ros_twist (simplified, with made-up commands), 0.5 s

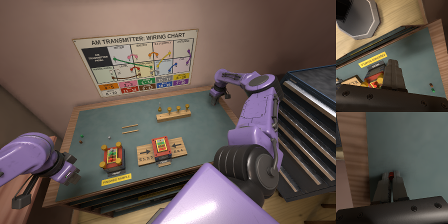R 370 -732 27, 0 0 -100, 25 97 0, 11. L 430 88 162, 0 0 -100, 91 41 0, 0. Base. Head -43 48. Camera 108 -54 663, 49 -46 -74, -68 -73 0

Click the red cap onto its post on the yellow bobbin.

right_twist: {linear: {x: 0.000, y: 0.041, z: 0.041}, angular: {x: 0.00, y: 0.00, z: 0.00}}
right_gripper: {position: 0.000}
left_twist: {linear: {x: -0.008, y: 0.032, z: 0.035}, angular: {x: 0.00, y: 0.00, z: 0.00}}
left_gripper: {position: 0.000}
cmd_vel: {linear: {x: 0.000, y: 0.000}, angular: {z: 0.000}}
head: {pan: 0.00, tilt: 0.00}
